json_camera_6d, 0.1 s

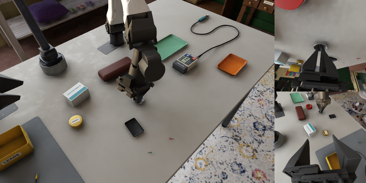R -327 -6 514, 84 17 51, 36 52 -77, 75. L 4 24 669, -23 82 53, 75 50 -44, 10. Camera 537, -2 -65 -76
{"right": {"position": [-0.327, -0.006, 0.514], "rotation": [0.401, -0.836, -0.374, 0.364, 0.520, -0.772], "gripper": 0.075}, "left": {"position": [0.004, 0.024, 0.669], "rotation": [0.619, -0.296, 0.727, 0.750, 0.496, -0.437], "gripper": 0.010}}

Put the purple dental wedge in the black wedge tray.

{"right": {"position": [-0.327, -0.006, 0.514], "rotation": [0.401, -0.836, -0.374, 0.365, 0.520, -0.772], "gripper": 0.075}, "left": {"position": [0.004, 0.025, 0.668], "rotation": [0.620, -0.294, 0.727, 0.750, 0.494, -0.439], "gripper": 0.002}}
